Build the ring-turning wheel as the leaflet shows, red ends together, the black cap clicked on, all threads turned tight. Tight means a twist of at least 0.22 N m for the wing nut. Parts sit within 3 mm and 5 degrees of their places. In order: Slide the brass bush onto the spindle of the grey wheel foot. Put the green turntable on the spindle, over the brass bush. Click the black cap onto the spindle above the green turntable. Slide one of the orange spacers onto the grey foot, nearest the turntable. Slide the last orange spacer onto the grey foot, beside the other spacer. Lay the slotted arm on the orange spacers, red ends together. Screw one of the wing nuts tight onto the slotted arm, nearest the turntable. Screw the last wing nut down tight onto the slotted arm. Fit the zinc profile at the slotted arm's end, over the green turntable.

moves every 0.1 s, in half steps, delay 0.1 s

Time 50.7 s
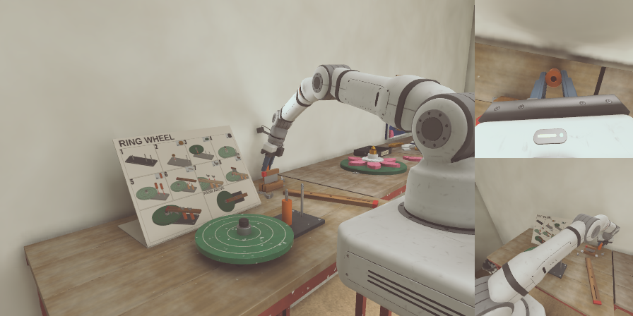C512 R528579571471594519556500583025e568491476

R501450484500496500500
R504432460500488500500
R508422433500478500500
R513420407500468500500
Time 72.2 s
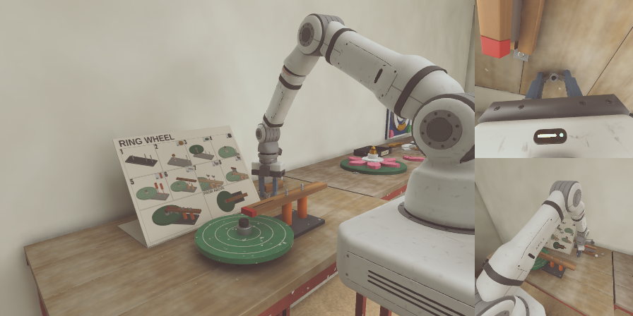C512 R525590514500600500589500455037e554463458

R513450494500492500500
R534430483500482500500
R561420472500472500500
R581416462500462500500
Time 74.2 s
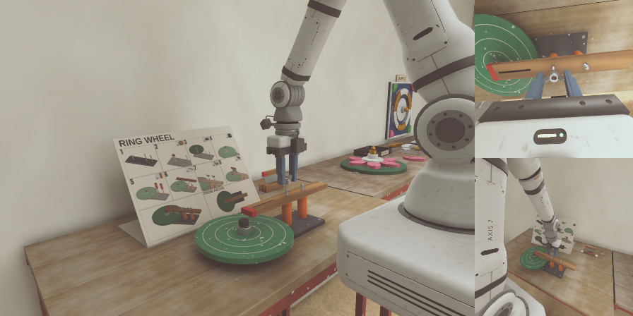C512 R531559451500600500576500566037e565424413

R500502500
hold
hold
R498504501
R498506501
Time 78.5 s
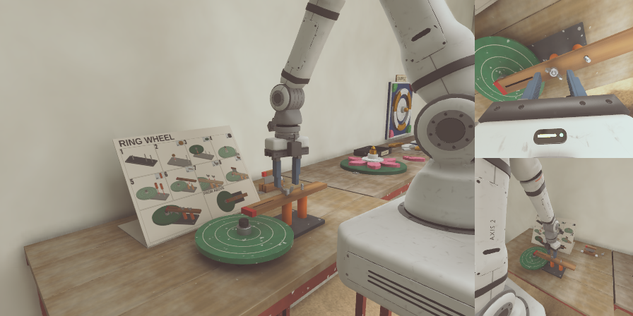C512 R530560451500600500588500547047e565424413

R500496500500424500500
R500496500500422500500
R500496500500428500500
R500496500500442500500
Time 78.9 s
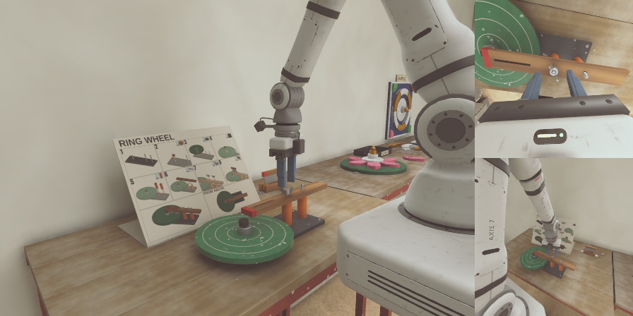C512 R530559451500600500546500589047e566423412

R500498500500460500500
R500500500501480502500
hold
R502500499500500500500
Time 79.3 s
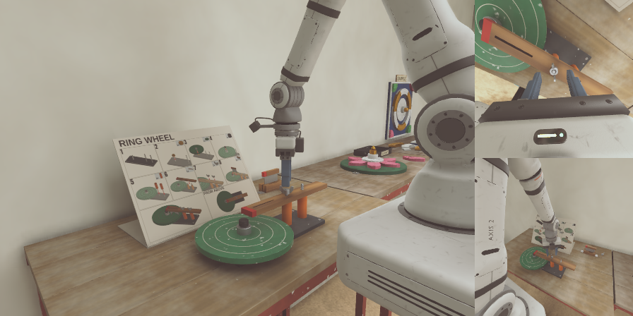C512 R530558451499600500523500597047e566423412

hold
R500500500500500500493
R500506500
R500516500
R500522500
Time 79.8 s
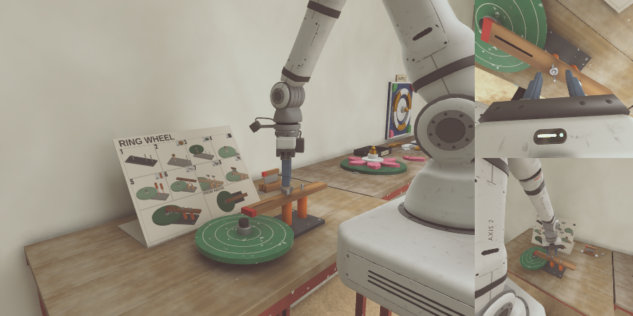C512 R531559451499600500523500597040e565424413

R500524500
R500520500
R500518500
R500510500
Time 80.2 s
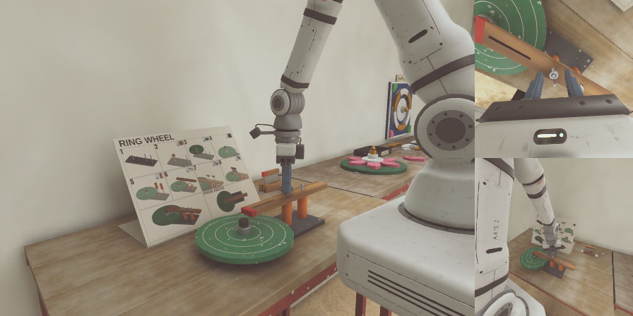C512 R530564451499600500523500597040e563426416

hold
hold
R493496507
R486494518502498499500
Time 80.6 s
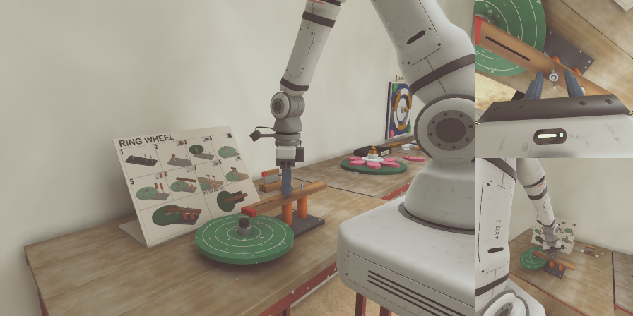C512 R530565451499600500523500597040e562426416

R477494526502492499500
R474498533500484500500
R483500539500480500500
R501500539500478500500
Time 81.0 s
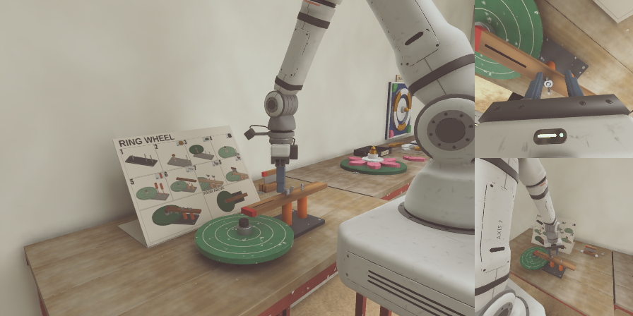C512 R526564456500600500518500598040e561427418

R525500531500478500500
R542500517500478500500
R548500498500478500500
R542500483502478499500
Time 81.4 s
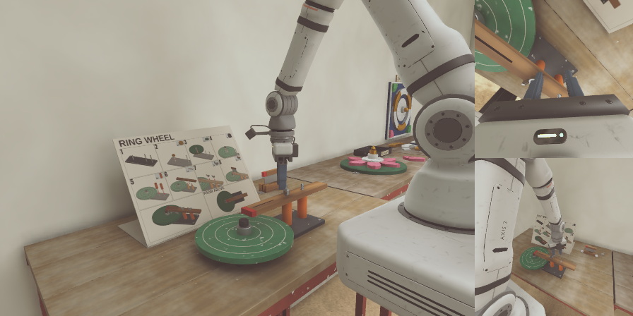C512 R531564462500600500501500600040e563427421

R526500467502478499500
R505500459500478500500
R481500460500478500500
R461500469499478498500
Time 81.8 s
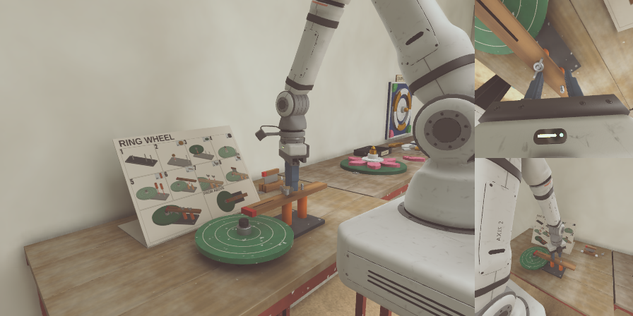C512 R535564456500600500485500599040e564426417

R446500482499478498500
R443500499500478500500
R456500517500478503500
R474500533498480501500
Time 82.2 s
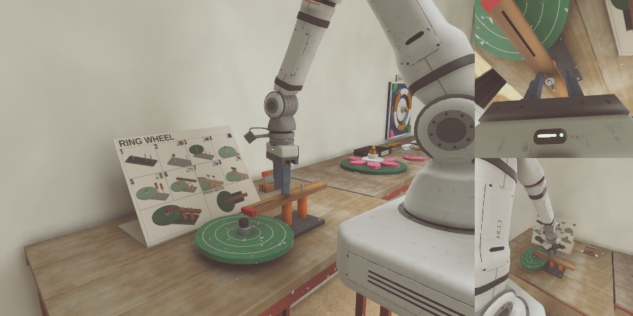C512 R526564453501600500472500596040e560427416

R496500540500480500500
R515500538501478502500
R535500529501478502500
R546500516500478500500
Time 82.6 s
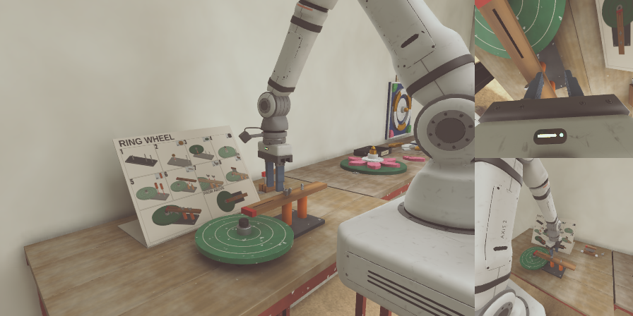C512 R524564459500600500458500591040e559429420

R544500496500478500500
R530500474500478500500
R511500457502478499500
R494500453500478497500
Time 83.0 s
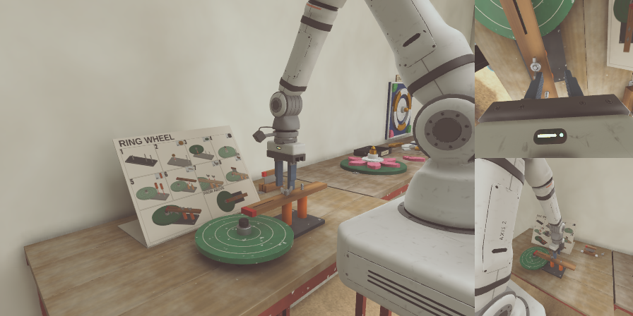C512 R531564460499600500445500583039e563427420

R470500455500478500500
R455500461499480498500
R450500482500480500500
R456500507500478500500
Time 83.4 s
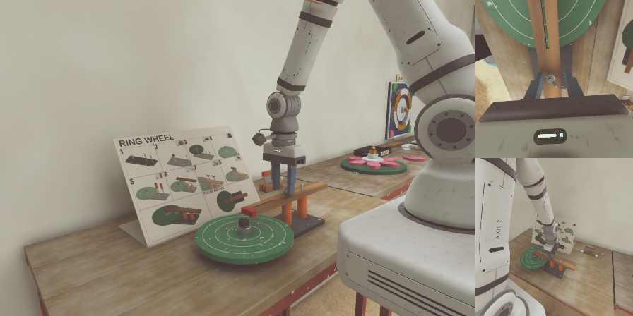C512 R526564450501600501431500573040e559427415

R471502528498478501500
R485500538498478501500
R507500544501478502500
R526500543501478502500
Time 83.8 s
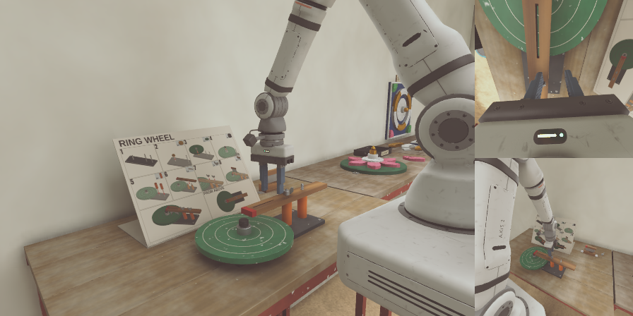C512 R521565455500600500421500561040e557429419

R539500527501478502500
R541500503500478500500
R534500478500478500500
R523500464500478500500
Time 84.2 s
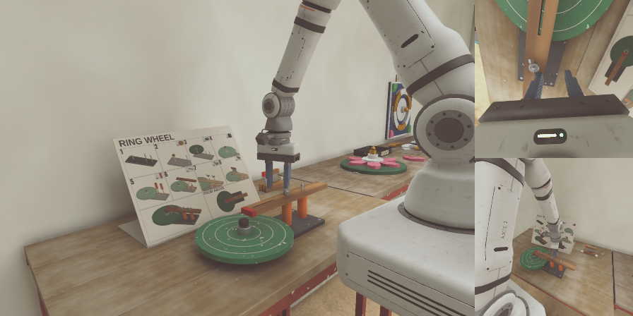C512 R528565459499600500412499548039e561428419

R506500449499480498500
R485500442500478497500
R470500450499478498500
R462500471500478500500
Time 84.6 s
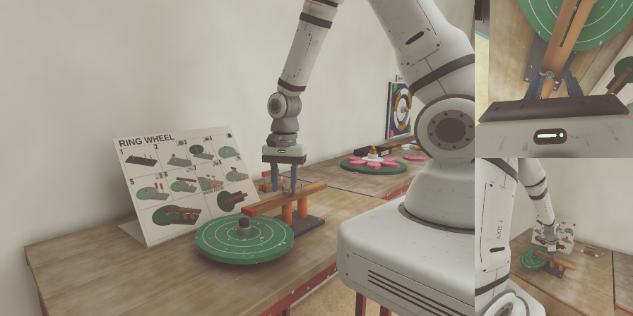C512 R527565449500600501406500534040e560426415

R460500496500480500500
R463500514500480500500
R476500535498478501500
R493500549500478503500
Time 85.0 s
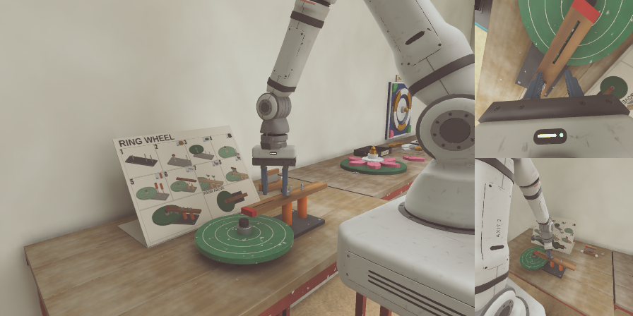C512 R520565449501600500402500520040e557428416

R514500547501478502500
R526500533500478500500
R537500511500478500500
R541500493500478500500
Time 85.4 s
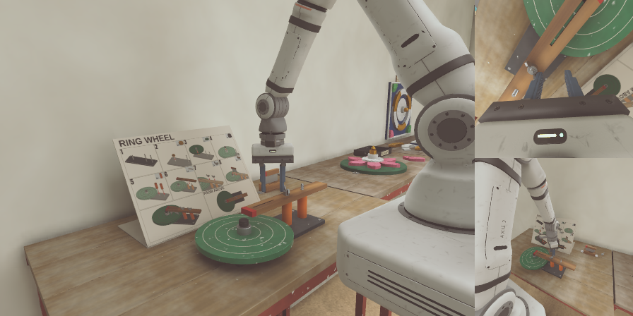C512 R523565457500600500400500505039e559428419

R534500468500478500500
R522500448500478500500
R504500440502480499500
R493500449502480499500
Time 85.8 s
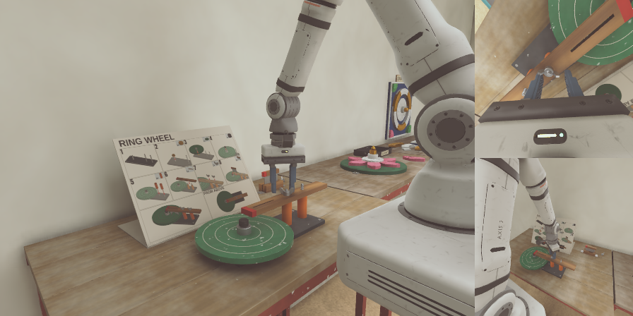C512 R529565450500600500401500489040e561426415

R498500480
R511502509497496500500
R517504527
R513504532
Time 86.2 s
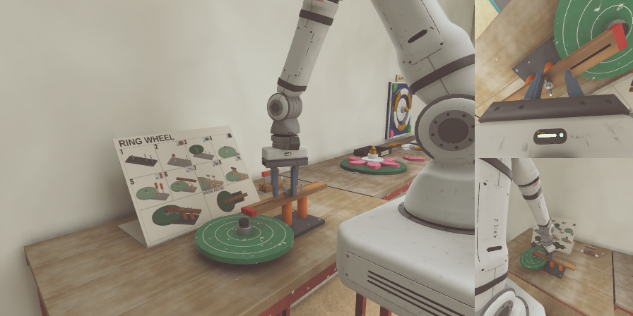C512 R529565447500600500402500482040e561426415

R506502523
hold
hold
hold
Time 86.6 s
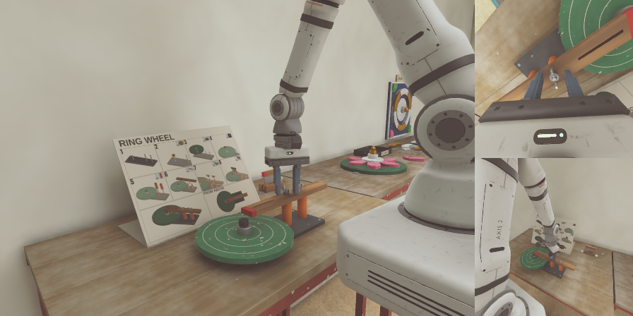C512 R531566451500600500402500482040e562426417

hold
R500500500500500500460
hold
hold
hold
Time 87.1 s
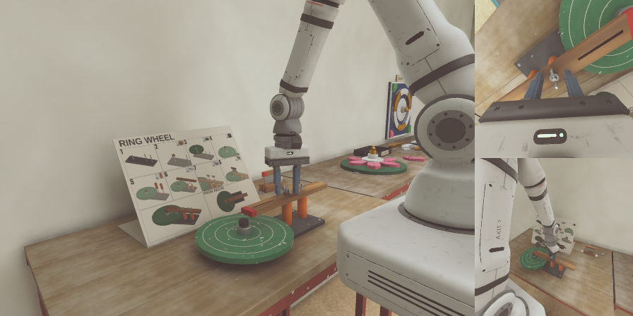C512 R531566451500600500402500482032e561426417

hold
hold
hold
hold
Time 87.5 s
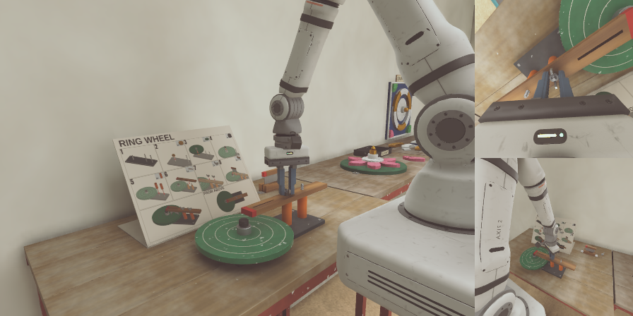C512 R530566451500600500402500482017e561426417

R500500500500522500500
R500500500500562500500
R500500500500582500500
R500500500500570500500
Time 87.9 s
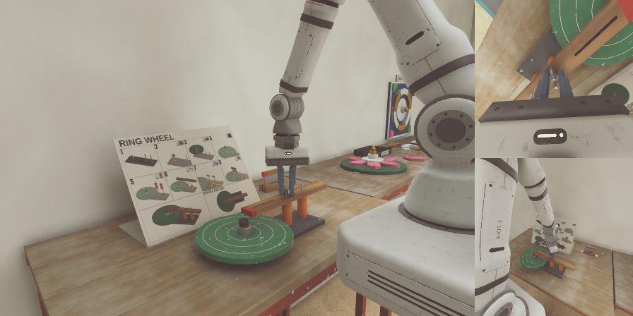C512 R530566451500600500400500509017e561426417

R500500500500550500500
R500500500500542500500
R500500500500542500500
R500500500500542500500
